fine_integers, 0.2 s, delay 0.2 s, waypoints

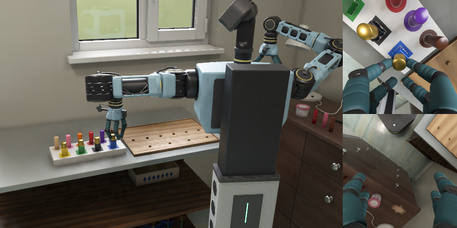R 422 -240 1121, 0 0 -100, 57 82 0, 112, tips 19 -66 131, 19 66 131, -19 66 131, -19 -66 131. L 282 460 872, -1 0 -100, 89 -46 -1, 20, tips 19 17 131, 19 -19 131, -19 -12 130, -19 12 130. Base. Camera -1201 407 1552, 92 -12 -36, -11 -99 3
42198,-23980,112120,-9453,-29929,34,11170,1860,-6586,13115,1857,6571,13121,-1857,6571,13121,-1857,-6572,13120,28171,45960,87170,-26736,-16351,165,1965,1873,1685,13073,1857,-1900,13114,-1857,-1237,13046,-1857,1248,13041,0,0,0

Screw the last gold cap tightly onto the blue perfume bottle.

42231,-23988,112115,-9391,-29952,39,11170,1860,-6583,13117,1857,6567,13123,-1857,6567,13123,-1857,-6567,13123,28170,45988,87138,-26800,-16253,183,56,1873,-1070,11655,1857,2108,10712,-1857,1979,10937,-1857,-1985,10968,37,-5,-1
